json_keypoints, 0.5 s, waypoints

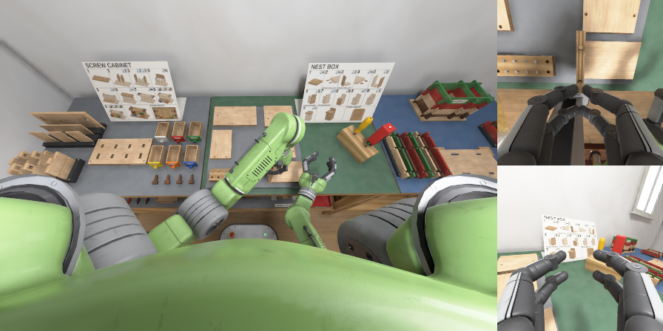R 389 -293 199, 87 -50 0, -49 -85 17, 40, tips 18 -28 146, 18 28 146, -18 28 147, -18 -28 147. L 362 -102 177, -1 0 -100, 0 -100 0, 3, tips 18 9 146, 18 -10 146, -18 -7 145, -18 5 146. Base. Head 0 65. Camera 91 -1 786, 42 0 -91, 0 -100 0
{"right": {"points": [285.3, -233.2, 198.6, 403.9, -267.7, 193.6, 374.6, -318.6, 203.5], "thumb": [18.4, -27.8, 146.2], "index": [18.4, 27.7, 146.2], "middle": [-18.4, 27.7, 146.5], "ring": [-18.4, -27.6, 146.7]}, "left": {"points": [362.5, -101.4, 296.7, 361.8, -113.2, 176.7, 361.7, -89.8, 176.7], "thumb": [18.1, 9.4, 146.1], "index": [18.4, -9.9, 146.0], "middle": [-18.4, -6.8, 145.5], "ring": [-18.4, 5.0, 145.8]}, "base": [0.0, 0.0, 0.000], "head": [-0.001, 1.136]}

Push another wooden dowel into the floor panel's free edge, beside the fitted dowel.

{"right": {"points": [285.4, -233.2, 198.6, 404.0, -267.6, 193.5, 374.6, -318.7, 203.5], "thumb": [18.4, -28.0, 146.2], "index": [18.4, 28.1, 146.3], "middle": [-18.4, 27.9, 146.0], "ring": [-18.4, -28.1, 146.2]}, "left": {"points": [362.5, -101.2, 283.5, 362.0, -111.5, 163.6, 361.9, -91.5, 163.5], "thumb": [18.1, 3.0, 143.3], "index": [18.4, 0.1, 141.6], "middle": [-18.4, 1.2, 142.0], "ring": [-18.4, -3.0, 142.4]}, "base": [-0.1, -0.2, 0.000]}
